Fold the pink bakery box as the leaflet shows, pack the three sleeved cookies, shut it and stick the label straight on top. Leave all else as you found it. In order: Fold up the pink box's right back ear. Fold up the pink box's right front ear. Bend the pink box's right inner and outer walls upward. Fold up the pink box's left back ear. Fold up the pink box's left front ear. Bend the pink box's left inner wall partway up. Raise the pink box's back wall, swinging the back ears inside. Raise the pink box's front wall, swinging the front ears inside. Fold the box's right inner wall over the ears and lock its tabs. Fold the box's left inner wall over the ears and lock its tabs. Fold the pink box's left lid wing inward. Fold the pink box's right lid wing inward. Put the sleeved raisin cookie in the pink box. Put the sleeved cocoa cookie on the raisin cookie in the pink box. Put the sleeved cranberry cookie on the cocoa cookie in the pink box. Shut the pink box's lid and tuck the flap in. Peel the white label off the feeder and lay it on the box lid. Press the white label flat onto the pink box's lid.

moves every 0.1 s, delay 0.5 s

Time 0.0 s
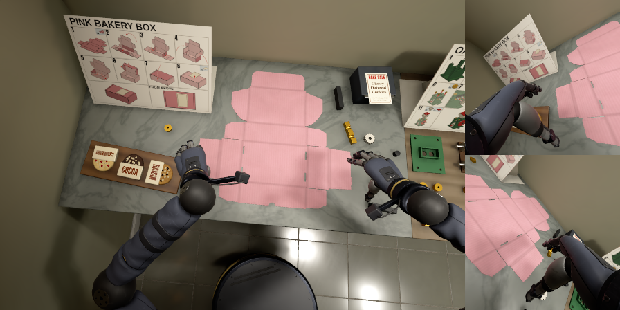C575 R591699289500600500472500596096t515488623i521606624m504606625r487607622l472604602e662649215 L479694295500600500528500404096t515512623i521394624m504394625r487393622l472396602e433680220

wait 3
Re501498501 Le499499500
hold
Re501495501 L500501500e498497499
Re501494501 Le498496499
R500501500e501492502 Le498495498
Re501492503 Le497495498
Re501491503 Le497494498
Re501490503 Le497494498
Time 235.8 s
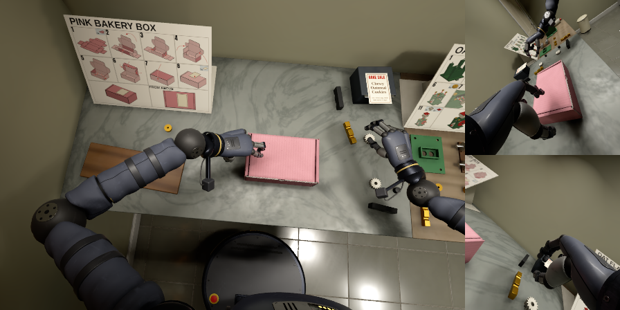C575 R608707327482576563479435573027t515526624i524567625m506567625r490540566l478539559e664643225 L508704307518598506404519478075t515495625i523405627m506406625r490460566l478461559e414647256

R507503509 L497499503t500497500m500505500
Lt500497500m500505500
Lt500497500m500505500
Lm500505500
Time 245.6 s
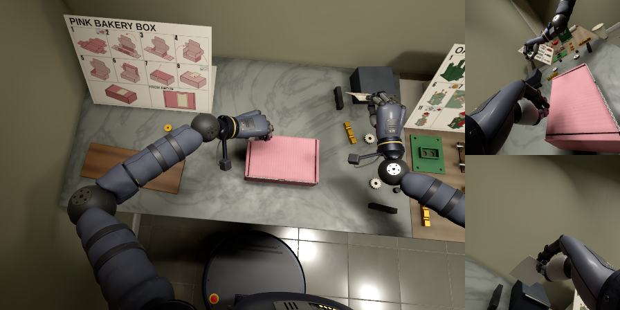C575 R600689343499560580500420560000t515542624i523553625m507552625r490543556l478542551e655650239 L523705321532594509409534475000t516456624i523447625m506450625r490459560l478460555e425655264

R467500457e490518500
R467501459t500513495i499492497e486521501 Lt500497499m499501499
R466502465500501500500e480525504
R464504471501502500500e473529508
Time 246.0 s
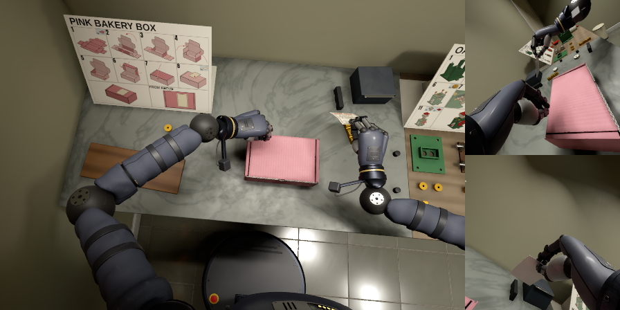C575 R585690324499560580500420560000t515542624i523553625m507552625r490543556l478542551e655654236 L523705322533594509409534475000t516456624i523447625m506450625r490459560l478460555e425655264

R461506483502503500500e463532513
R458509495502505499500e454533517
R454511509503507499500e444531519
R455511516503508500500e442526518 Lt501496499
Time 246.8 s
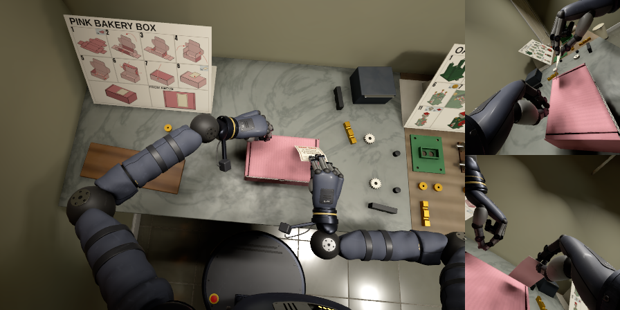C575 R555693300505558581503418558000t515542624i524552625m507552625r490543556l478542551e635675241 L523705321533594509409534475000t516456624i523447625m505449625r490459560l478460555e425656264

hold
hold
L498500501
R499500500
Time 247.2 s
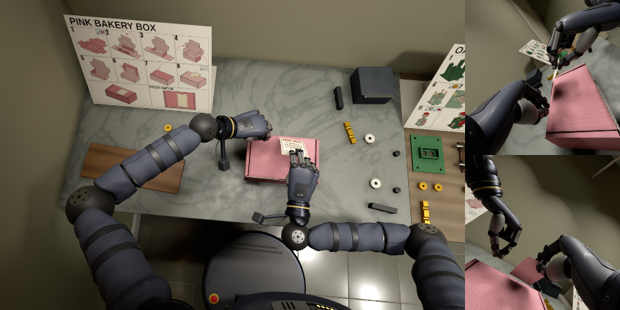C575 R544695304510556582507417555000t515542624i524552625m507552625r490543556l478542551e619682246 L523705322533594509409534475000t516456624i523446625m505449625r490459560l478460555e425655264

R500500499 L500500500
hold
hold
hold
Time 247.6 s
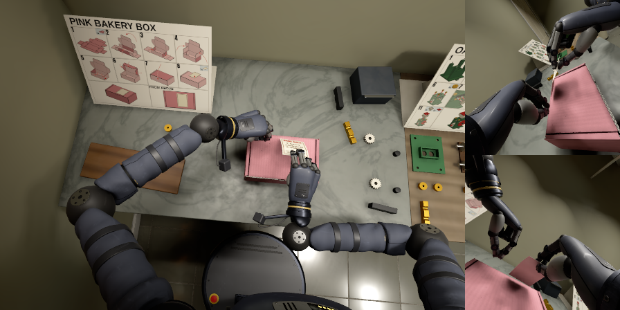C575 R545695304510556582507417555000t515542624i524552625m507552625r490543556l478542551e619682246 L523705321533594509409534475000t516456624i523446625m506449625r490459560l478460555e425655264

R501501499500498500500t501513495i498493497m498490494
R502503497500495500500
R502508497 L500500499
R501513496
R499515494 Lt500497499
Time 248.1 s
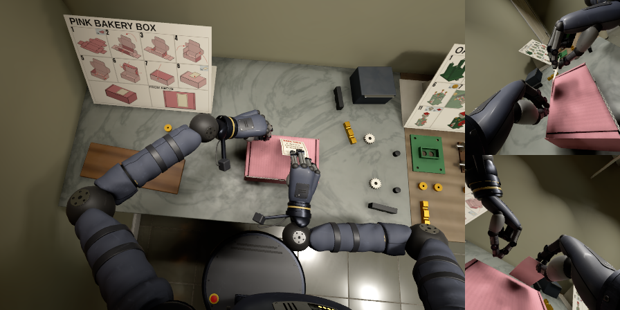C575 R545695304510556582507417555000t515542624i524552625m507552625r490543556l478542551e619682246 L523705322533594509409534475000t516456624i523446625m506449625r490459560l478460555e425656264

R498515492 L502501500500501500500
R499515491e498503496 L518505497500503502500
R500516492 L535509494499504504500
R500516493 L543511493499505505500
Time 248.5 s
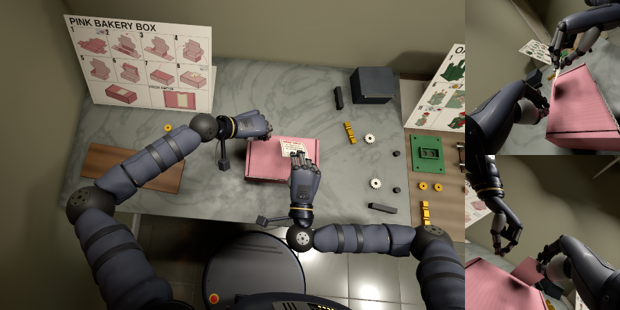C575 R545697303506556583504417556000t515542624i523553625m506552625r490543556l478542551e621681245 L523705322533594509409534475000t516456624i523446625m506449625r490459560l478460555e425656263

R500515493 L542512493499505504500
R500509496 L533512495500503503500
Rt501510497i499494498m500493497 L523513496500502502500
Rt500503499i500498499m500498499 L512514497e513503505
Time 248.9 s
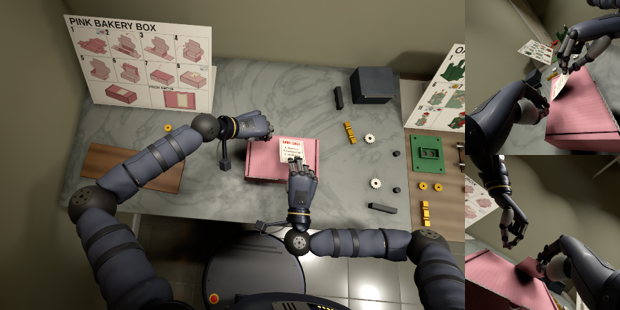C575 R544703300506556583504417556000t515542624i523553625m506552625r490543556l478542551e621683242 L525706321532594508408533477000t516456624i523446625m506449625r490459560l478460555e427656265

Rt500499500i500501500m500501500 L505513499e507503502
Rt500498500i500502500m500502500 L502509500t501491497i499505499m499505498r500500501
Rt500497500i500504500m500503500 L501509499500500501500t503477489i497512495m498512494
Rt500496500i500505500m500504500 Lt505465478i495519490m498518488r500499499l501500499
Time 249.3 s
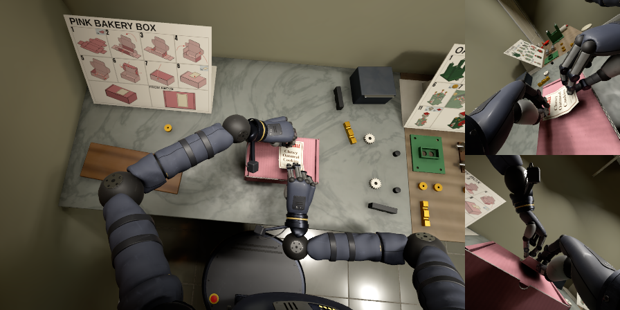C575 R545709298506556583504417556000t515542624i523552625m506552625r490543556l478542551e619685240 L541711318527596505405527482000t516456624i523446625m506449625r490459560l478460555e440659273

Rt500489500i500510500m500511500r500498503l501498504 L500507500t505466478i495520490r500499497l501499498
Rt500487500r500499503l500499503 Lt506472481m500509494
Rt500488500r500498506l501498506 Lt504485489i494514493m499504498r500499497l500499498
R499499497t500492500r500499504 Lt503485490m499505498l500500498
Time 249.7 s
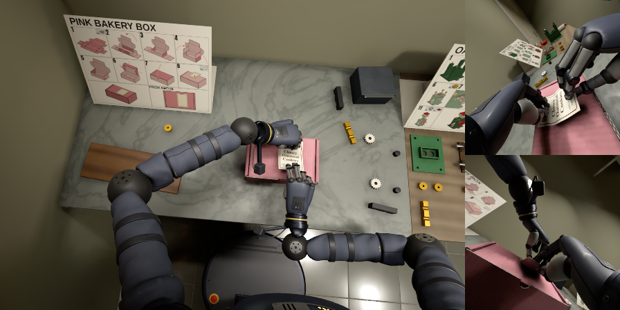C575 R544709298507556583504417556000t515539624i524554625m506553625r490543556l478542551e619685240 L545714318526596505405527484000t517455623i524446625m506449625r490459560l478460555e443660274

R499499494m500501500l500500503 Lr500499498l500500498
R499499493r500500502l500500502 Li494512494
R499499492t500500499r500500502l500500502
R499499491t499501500i500501501r500500502 Lt502487491i495510495m500504497r500499499l500499499
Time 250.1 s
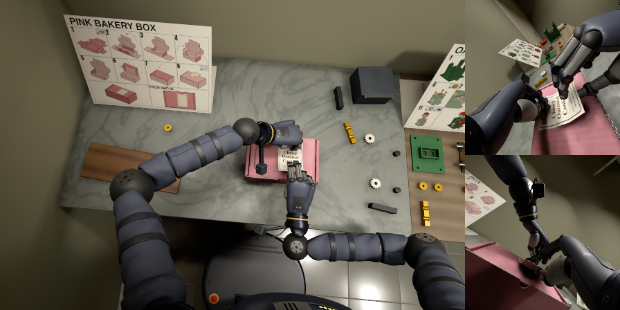C575 R545709298506556583504417556018t515530624i524563625m506563625r490542558l478540554e619685240 L547715318526596505405526484000t517436614i525451623m505462617r490458559l479459553e444660274

R498499491t499502500r500500502 Lt500495497i496506497m499500499r500499498l500499498
R498499492t499503500 Lt499502502i497502499m499497502
R498498491r500499501 Lt498510505i498498500m499493503r499499498l500499498
R499498492t500502500 Lt497518509i500495501m499489505r499499498
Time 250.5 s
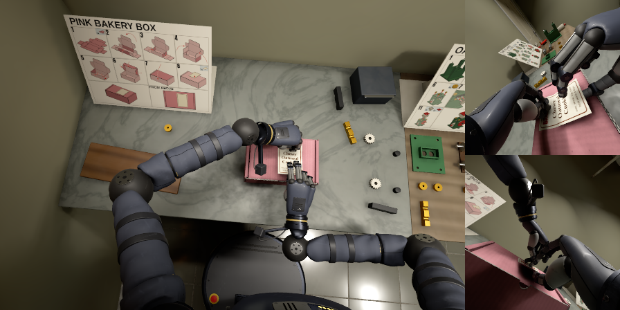C575 R545709297507556583504417555027t515523624i524564625m506565625r490541563l478539558e619686240 L546715317526596505405526484000t517436615i525452622m505462618r490457556l478459551e444660274

R499499493t500502500 Lt499518509i501495501r500500501l500500501
R500500496t500502500 Lt499516508r500501503l501502504
Li502496501r500502505l501502504
Lt498515505r500502504l501502504
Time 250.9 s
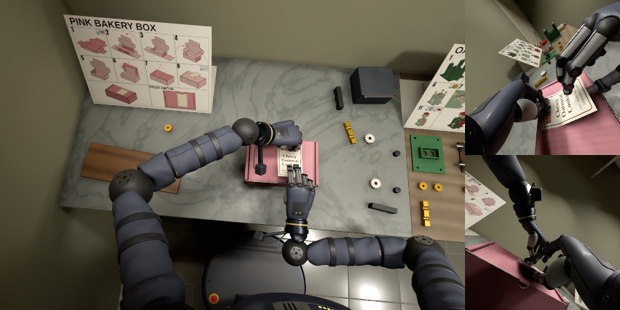C575 R544708294507556583504417555026t515525624i524566626m506565625r490541565l478539559e619686238 L546715317526596505405526484000t518436615i525452622m505461618r490456555l478458549e444660274

Li502496502m499494503r500501503l501501503
Lt498514504
Li502496502r500500501
hold
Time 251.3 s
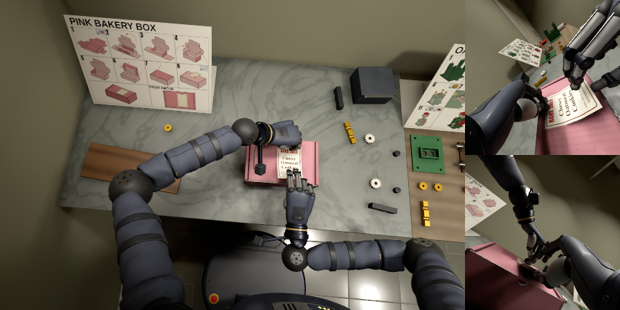C575 R544708291506556583504417556023t515527624i524566626m506565625r490540566l478539559e619687237 L546715318526597505405526484000t515440619i524450622m504456620r490457555l478458550e443660274

R501500501 Lt497513505
Li502496502
Lt497512504i503496502
Lt496512504
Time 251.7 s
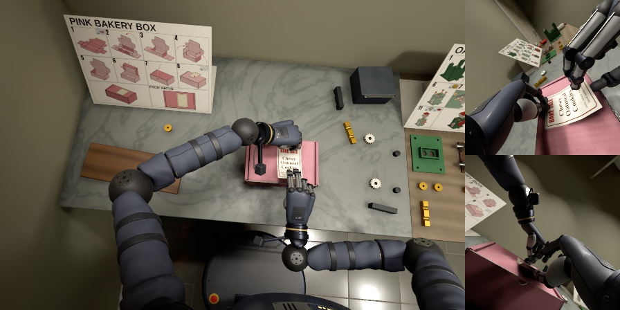C575 R544708291506556583504417556023t515528624i524566626m506565625r490540566l478539559e619687237 L546715318526597505405526484000t515441619i525451622m504455620r490458560l478460554e443660274

hold
R500500498e500498503
R500500495
R500499493
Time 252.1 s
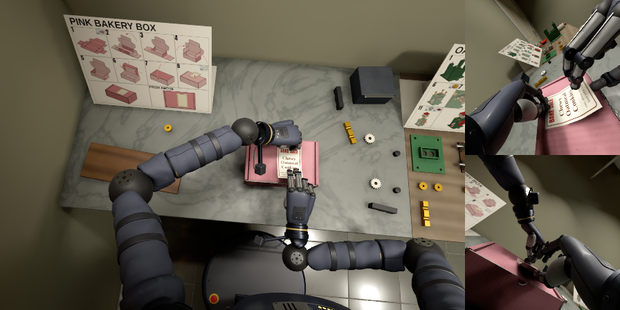C575 R544708291506556583504417556023t515528624i524566626m506565625r490540566l478539559e620687237 L546715318526597505405526484000t515442620i525451622m504455620r490458560l479460555e444660274

R500500492e501505492 Li503495503
R501499491t500492500i500508499m500508500e502505490
R502497491t500491500i500509499m500509500
R504497491
R504497491i500503500e505502491
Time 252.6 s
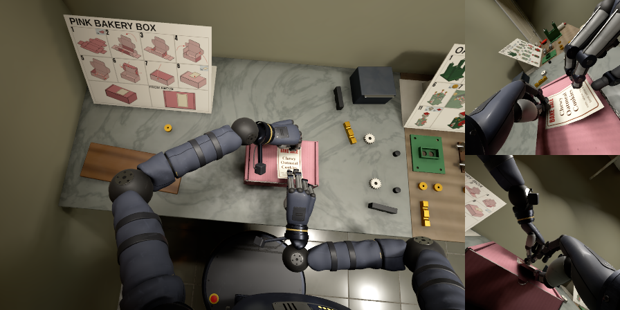C575 R544708290506556583504417556023t515528624i524566626m506565625r490540566l478539559e620686238 L546715318526596505405526484000t515443620i526451622m504455620r490458560l479460555e444660274

R503497493e505503490
R502499497 Lt495511503
hold
hold
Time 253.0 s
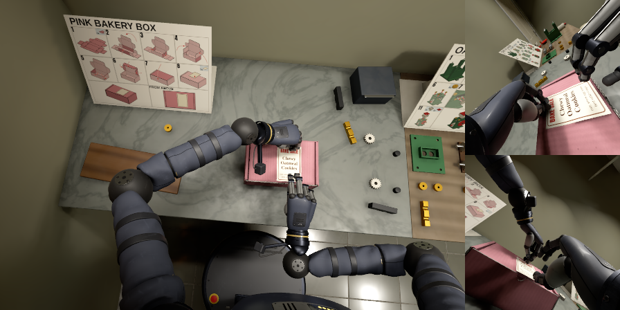C575 R544707286506556583504417556035t515522624i524572625m506572625r490540566l478539559e620688235 L546715318526596505405526484000t515443620i526451623m504455620r490458560l479460555e443660274

hold
R515495503t500492500i500508500m500508500 L499498494
R530490505t500483500i500516500m500517500 L498492488
R537488507499499500500t500477500i500523500m500523500 L497491474m500494503
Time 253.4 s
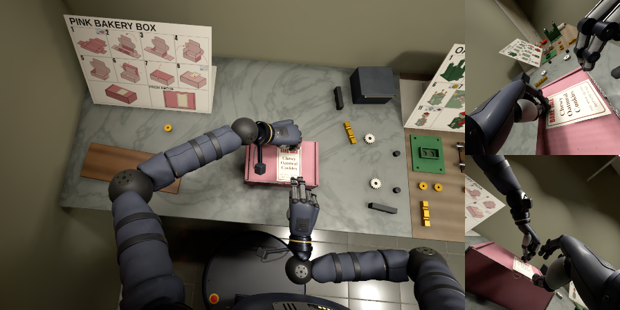C575 R546706283506556583504417556040t515519624i524575625m506574625r490540566l478539559e622689232 L546715318526596505405526484000t515444620i526451623m504455620r490458560l479460555e443660274

R536488508498498500500t500478499i500522499m500522499e537474499 L496496462
R535490509497496500500i500513499m500514499e538470499 L496505470
R535492512496495500500e539466495 L497511488
R536494514495494500500e539463491 L499510499
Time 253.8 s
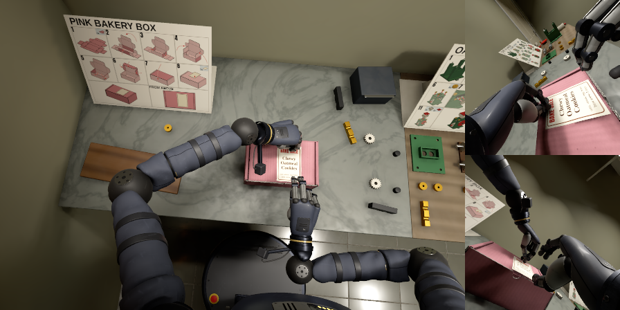C575 R548705284507556583504417556044t515518624i524576625m506576626r490540566l478539559e624688231 L546715317526597504405526484000t516444619i527449624m504455620r490458560l479460555e443660274

R537494515494494500500e537459489 L501503501
R537494515494493500500 L501495498
R536493515494493500500 L500489493i499500500
R535494515493493499500 L498491480i499500499
